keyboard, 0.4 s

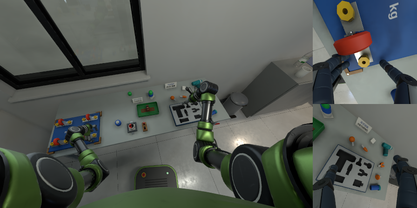R 258 718 534, 3 78 63, 66 -48 57, 126, tips 0 -75 146, 12 74 147, -12 74 147. L -513 946 309, 0 100 -1, 17 1 99, 70, tips 0 44 146, 12 -43 147, -12 -43 146. Base. Camera 988, 0 84 54, 100 0 0

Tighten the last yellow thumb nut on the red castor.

L> r41
